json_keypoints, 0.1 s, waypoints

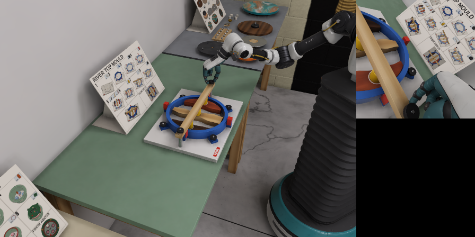R 519 -470 116, 0 0 -100, 94 -33 0, 13, tips 7 26 124, 20 63 126, 6 45 70, -10 41 62, -22 40 56. Base. Camera 1298 706 970, -35 -70 -61, -89 46 -1
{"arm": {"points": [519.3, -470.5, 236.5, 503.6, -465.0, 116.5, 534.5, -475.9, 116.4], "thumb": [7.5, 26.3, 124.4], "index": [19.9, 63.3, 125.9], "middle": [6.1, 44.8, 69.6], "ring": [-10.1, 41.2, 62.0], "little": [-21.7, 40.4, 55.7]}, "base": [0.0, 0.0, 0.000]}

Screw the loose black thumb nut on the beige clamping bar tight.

{"arm": {"points": [518.7, -471.0, 236.6, 509.6, -466.9, 116.6, 528.4, -473.6, 116.6], "thumb": [17.7, 39.8, 121.3], "index": [18.2, 50.6, 121.8], "middle": [6.1, 44.8, 68.7], "ring": [-10.2, 41.1, 61.6], "little": [-21.2, 40.4, 55.3]}, "base": [-0.4, 0.8, 0.001]}
